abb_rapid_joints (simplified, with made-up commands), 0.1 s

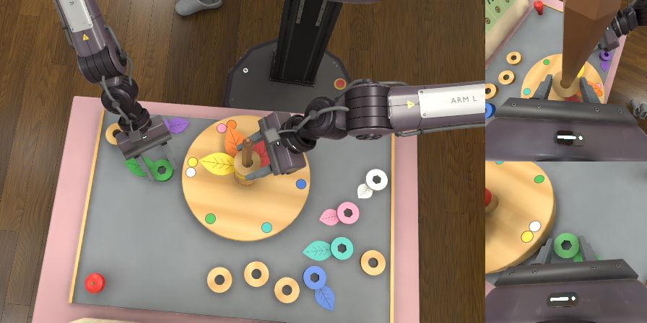R joints 82 82 -125 108 -9 0 71, 479 -308 33, 55 40 -74, 59 -81 0, 49. L joints 84 29 -95 110 -42 -16 96, 464 -106 180, 28 -62 -74, -91 -41 0, 54. Torso joints 759. Base. Camera 676 -86 1044, -24 -3 -97, -15 99 0
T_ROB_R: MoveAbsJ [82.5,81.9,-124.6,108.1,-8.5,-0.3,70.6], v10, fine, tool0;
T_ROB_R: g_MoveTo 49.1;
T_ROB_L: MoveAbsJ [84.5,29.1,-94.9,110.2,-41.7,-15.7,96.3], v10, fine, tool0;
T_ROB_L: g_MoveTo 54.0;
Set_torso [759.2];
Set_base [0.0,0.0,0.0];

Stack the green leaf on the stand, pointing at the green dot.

T_ROB_R: MoveAbsJ [82.4,81.8,-124.6,107.9,-8.4,-0.3,70.7], v10, fine, tool0;
T_ROB_R: g_MoveTo 39.4;
T_ROB_L: MoveAbsJ [82.6,29.0,-96.4,109.3,-39.2,-16.7,93.9], v150, fine, tool0;
T_ROB_L: g_MoveTo 44.6;
Set_base [-0.1,0.0,0.0];
